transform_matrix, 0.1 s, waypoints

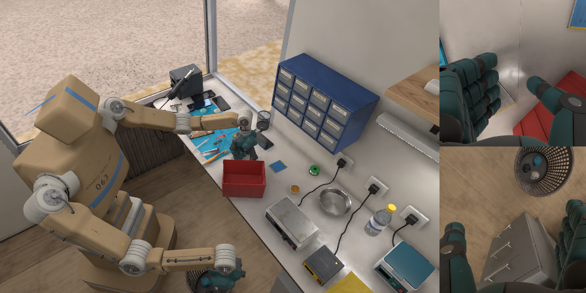R 661 -241 1, 0 0 -100, 0 100 0, 156, tips 0 -96 181, 43 93 184, 14 93 184, -14 93 184, -43 93 184. L 665 406 36, 10 -11 -99, 71 -69 15, 45, tips 0 37 180, 43 -34 184, 14 -34 184, -14 -34 184, -43 -34 184. Camera 715 -584 1213, -13 66 -74, 98 19 -1
right matrix: -1.000 -0.001 -0.003 0.661 -0.001 1.000 -0.003 -0.241 0.003 -0.003 -1.000 0.001; gripper: 0.156; thumb: 0.000 -0.096 0.181; index: 0.043 0.093 0.184; middle: 0.014 0.093 0.184; ring: -0.014 0.093 0.184; little: -0.043 0.093 0.184
left matrix: 0.698 0.710 0.098 0.665 0.716 -0.689 -0.107 0.406 -0.008 0.145 -0.989 0.036; gripper: 0.045; thumb: 0.000 0.037 0.180; index: 0.043 -0.034 0.184; middle: 0.014 -0.034 0.184; ring: -0.014 -0.034 0.184; little: -0.043 -0.034 0.184

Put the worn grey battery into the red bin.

right matrix: -1.000 -0.001 -0.001 0.661 -0.001 1.000 -0.002 -0.241 0.001 -0.002 -1.000 0.001
left matrix: 0.508 0.859 0.069 0.641 0.861 -0.505 -0.055 0.405 -0.013 0.088 -0.996 0.045; thumb: 0.000 0.037 0.181; middle: 0.014 -0.033 0.184
